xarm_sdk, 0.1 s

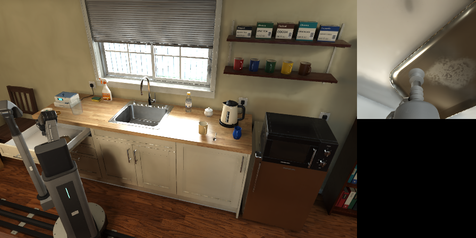R 595 35 91, 31 2 -95, -33 -94 -13, 40. Base. Camera -1536 -55 1288, 72 -47 -51, -55 -84 -1
arm.set_servo_cartesian([595.2, 35.1, 90.7, -172.2, -16.3, -21.4])
arm.set_gripper_position(850)
base.move(0.0, 0.0, 0.0)

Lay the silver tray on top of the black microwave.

arm.set_servo_cartesian([569.9, 19.4, 77.5, -173.9, -13.3, -20.9])
